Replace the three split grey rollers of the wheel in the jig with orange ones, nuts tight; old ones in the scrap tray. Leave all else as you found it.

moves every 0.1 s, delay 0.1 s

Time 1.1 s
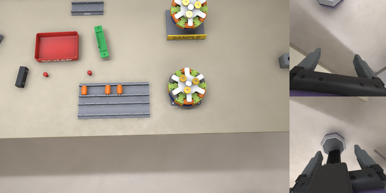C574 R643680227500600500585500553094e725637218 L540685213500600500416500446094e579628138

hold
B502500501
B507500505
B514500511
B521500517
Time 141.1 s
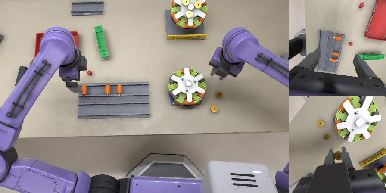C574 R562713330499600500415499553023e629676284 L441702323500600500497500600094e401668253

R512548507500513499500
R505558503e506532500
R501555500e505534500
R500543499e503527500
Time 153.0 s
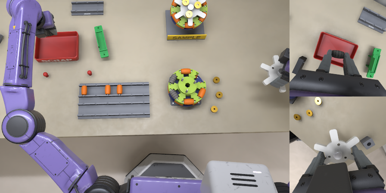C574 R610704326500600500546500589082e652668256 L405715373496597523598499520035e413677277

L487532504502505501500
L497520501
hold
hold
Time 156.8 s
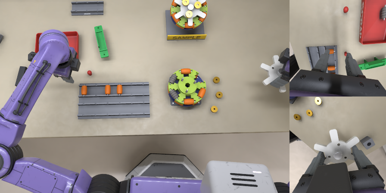C574 R610704326500600500546500589082e652668256 L434718328497600502508498600047e398678253

L514541482498487496500
L507538492
L502525497
hold
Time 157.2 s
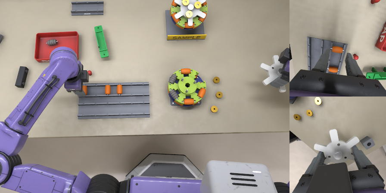C574 R610704326500600500546500589082e652668256 L437730323500600500497500600047e397682250

hold
hold
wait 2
L500506500
L500513500
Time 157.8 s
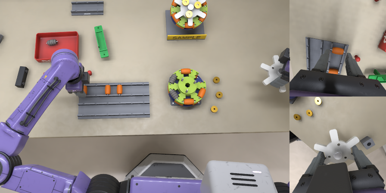C574 R610704326500600500546500589082e652668256 L437732323501600500497500600047e397683250

L499517499
L500515499
L500509500
hold
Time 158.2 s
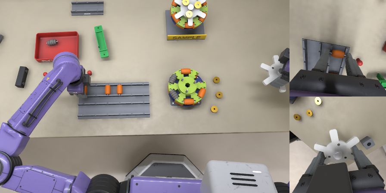C574 R610704326500600500546500589082e652668256 L437737323501600500497500600047e397683249

hold
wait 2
L500500500500500501480
hold
hold
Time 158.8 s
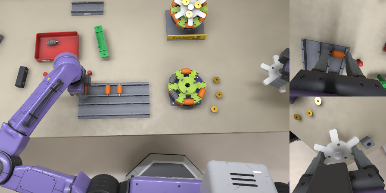C574 R610704326500600500546500589082e652668256 L437737323500600500497500600039e397684249

hold
L500498499
L500495499
L500487500
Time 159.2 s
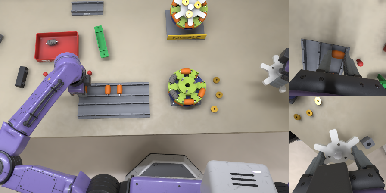C574 R610704326500600500546500589082e652668256 L437737323500600500497500600035e397683249

L500477500
L500461500
L503449500
L517445502499498500500
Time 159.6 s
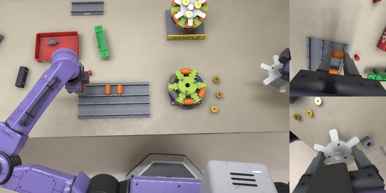C574 R610704326500600500546500589082e652668256 L437728323500600500497500600035e397682250

L534452503499496500500e511476523
L551468505499493500500e515475529
L562485505500491500500e520476534
L568496506500491500500
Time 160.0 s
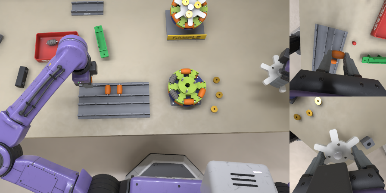C574 R610704326500600500546500589082e652667256 L453712324499600500490500599035e402672259

L570500505500490499500
L571501505500490499500
L571500506500490499500e537478537
L571500506501491499500e542480537
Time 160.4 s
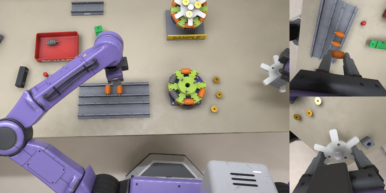C574 R610704326500600500546500589082e652667256 L474712326499600499479501598035e410665269

L570500506501490499500e545482534
L570501506501490499500e549483532
L570501506500490499500e553484529
L571501506500490499500e556487526
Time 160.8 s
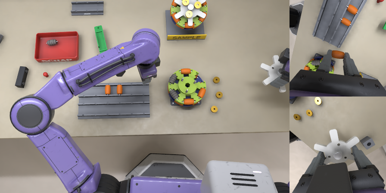C574 R610704326500600500546500589082e652667256 L502712328499600499466500594035e431656285

L571500506501490499500e558490523
L571500506501490499500e560493519
L570500506501491499500e563495515
L569501506501491499500e564499511
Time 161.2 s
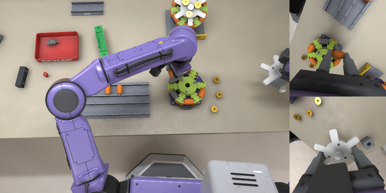C574 R610704326500600500546500589082e652667256 L524712330499600499456501590035e448653291

L566502506501491499500e562503507
L553511505501492499500
L537521503501495499500
L519527502
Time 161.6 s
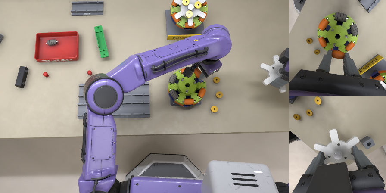C574 R610704326500600500546500589082e652667256 L546714331499600499447500585035e470654294

L507526502501499499500
L500518502
hold
L499502500
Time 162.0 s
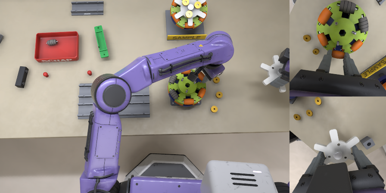C574 R610704326500600500546500589082e652668256 L549722332500600500446500584035e474657295

hold
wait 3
L500500500498500499500
L500502500495500497500
L500503500493500495500
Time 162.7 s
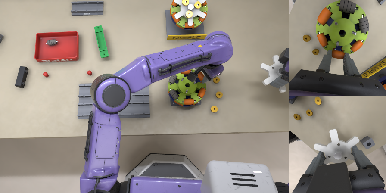C574 R610704326500600500546500589082e652668256 L549722332500600499446501584035e474658295

L499504500493500495500
L499504500
hold
L500501500
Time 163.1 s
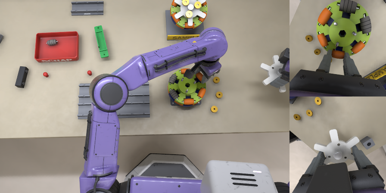C574 R610704326500600500546500589082e652668256 L549724332505599491447510584035e472660297

L500500501
L499501501
L499502501502500501500e500502501
L499503500504500502500
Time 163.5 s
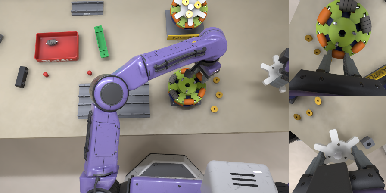C574 R610704326500600500546500589082e652668256 L549724332505599491447510584035e472661297

L500504499505500503500
L501504499505500504500
L501505499505500504500
L500504500
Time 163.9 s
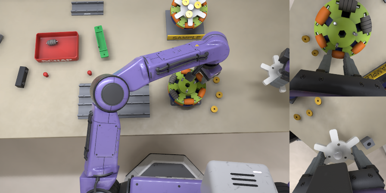C574 R610704326500600500546500589082e652668256 L549726332501600497446503584035e473660297

L500503500
L500502499501500500500
hold
hold
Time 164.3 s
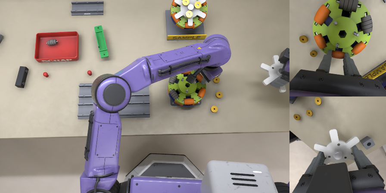C574 R610704326500600500546500589082e652668256 L549727332500600500446500584035e474660296

hold
hold
L499500500500500500515
L499500500500500500512
hold
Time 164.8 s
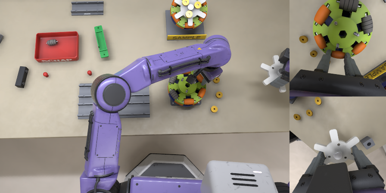C574 R610704326500600500546500589082e652668256 L549727332500600500446500584047e474660296

hold
L500496500
L500485500
L497471498
L488459492e487481492
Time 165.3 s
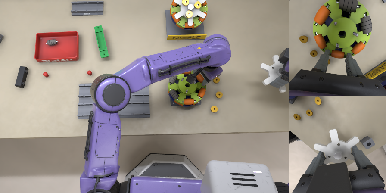C574 R610704326500600500546500589082e652668256 L549726332500600500446500584047e474659296

L475459484e471478490
L458473473e452479488
L448489466e442483485
L445500465e441490484
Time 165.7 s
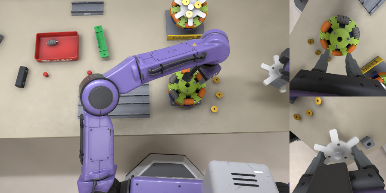C574 R610704326500600500546500589082e652667256 L541713327500600501446500584047e465651292

L454508470
L469518480
L484526489
L494530496
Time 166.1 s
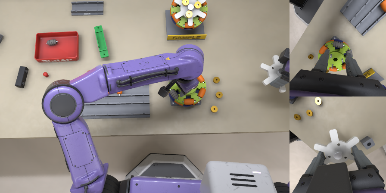C574 R610704326500600500546500589082e652668256 L525714317501600501446499584047e447649288

L498528498e499513508
L500524499
L500517499
L500510500
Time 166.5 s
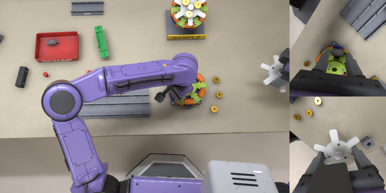C574 R610704326500600500546500589082e652667256 L523724316500600500446500584047e445653290

hold
hold
hold
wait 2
L499499500500499500480
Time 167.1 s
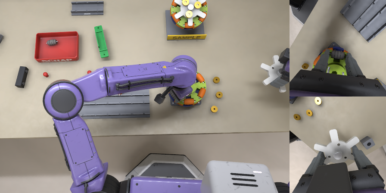C574 R610704326500600500546500589082e652667256 L523727316500600500446500584047e445654290

hold
hold
L500499500
L500498500
L500495500
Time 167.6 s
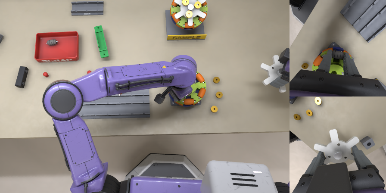C574 R610704326500600500546500589082e652667256 L523727316500600500445500584035e445654290

L500490500
L500483500
L497471501
L491462504500503500500e493489490
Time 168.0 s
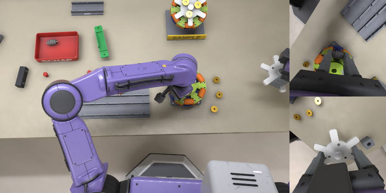C574 R610704326500600500546500589082e652667256 L523723316500600500445500584035e445651288

L473467512499513501500e481499491
L455479520498525503500e471511494
L440491527498533504500e465519494
L435497529498535505500e464522493
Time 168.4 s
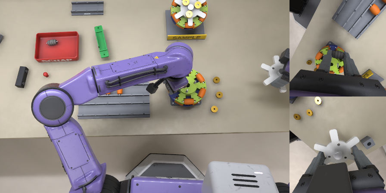C574 R610704326500600500546500589082e652667256 L513712321499600499462500593035e436653286

L434500530499535505500e466522491
L434501530500535505500e468523490
L434501530501535505500e470523489
L434501530501535505500e472524489
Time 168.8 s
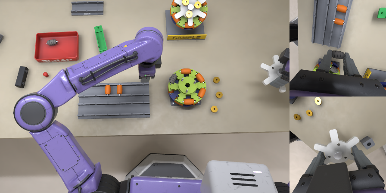C574 R610704326500600500546500589082e652668256 L493712330494600499499501600035e427659283

L433501531501534505500e475524489
L434501531502534505500e477524488
L434500531503534505500e479522487
L435500531503535505500e481522487
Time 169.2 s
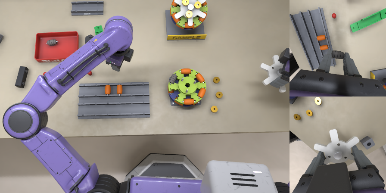C574 R610704326500600500546500589082e652667256 L470712341490599504540500592035e417668279

L434500532503535504500e483522488
L435501532504535504500
L435501532504535503500
L435501531505535503500
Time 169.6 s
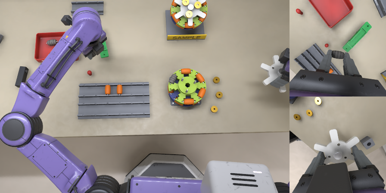C574 R610704326500600500546500589082e652667256 L447712352489599512574500567035e411675275

L436502531505535502500
L439507530506535502500
L449521526505528502500e497517499
L462535519504520502500e497519499
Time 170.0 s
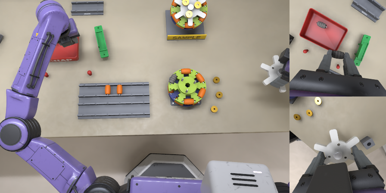C574 R610704326500600500546500589082e652667256 L422713364495597522597499525035e408681273

L479539511
L491533505
L498520501501501500500
hold
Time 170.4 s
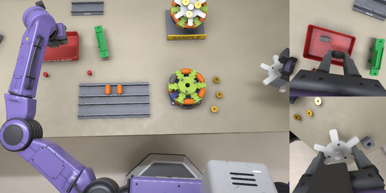C574 R610704327500600500546500589082e652667256 L415725368496597524599500513035e408686272

hold
hold
hold
hold
L497506500500508500500
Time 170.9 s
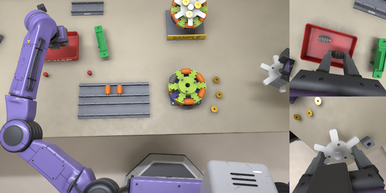C574 R610704326500600500546500589082e652667256 L415727368497597525599500513035e407686272

L494513499500514500500
L493522499500513500500
L496525499
L498523499
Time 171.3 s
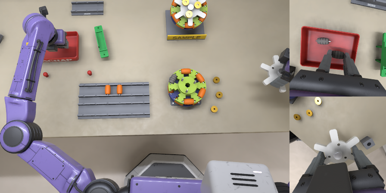C574 R610704326500600500546500589082e652667256 L413732368500597525600500500035e407687271

L500517500500501500500
L500509500
L500504500
hold
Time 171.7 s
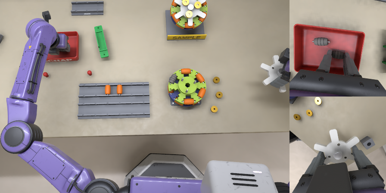C574 R610704326500600500546500589082e652667256 L413737368500597525600500498035e407689271

hold
L500500500500500500514
L500500500500500500512
hold
hold
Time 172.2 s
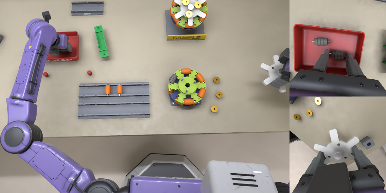C574 R610704326500600500546500589082e652667256 L413738368500597525600500498048e406689271

hold
L500492500
L500481500
L500464500e502492503
